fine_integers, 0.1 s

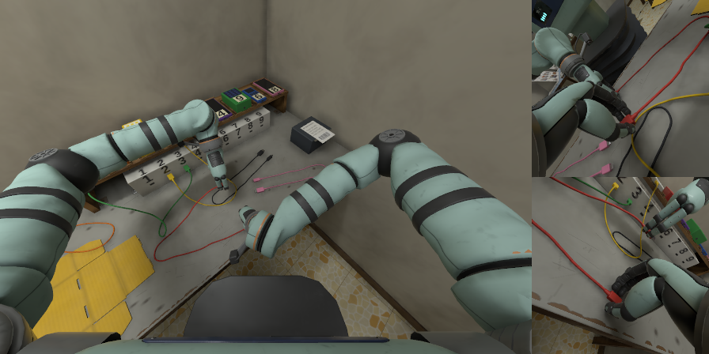R 320 51 12, 0 0 -100, 90 44 0, 19, tips 12 23 104, 20 54 105, 5 54 105. L 434 138 71, 0 -1 -100, 89 46 0, 11, tips 13 -25 105, 20 -49 105, 6 -49 106. Base. Head 0 48. Camera 123 1 535, 59 0 -81, 0 -100 0
31987,5142,1196,-16658,-26603,35,1888,1238,2265,10398,1964,5440,10494,510,5385,10505,43375,13792,7130,16347,26794,-93,1133,1256,-2525,10481,2019,-4930,10525,587,-4905,10555,0,0,0,-12,8390

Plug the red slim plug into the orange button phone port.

32007,5213,1245,-16658,-26598,36,333,1392,3540,10094,1914,4924,10346,509,4872,10249,43383,13790,7132,16348,26793,-96,48,1460,-4825,9595,1810,-3921,10173,461,-3709,9959,-6,-1,-3,-11,8384
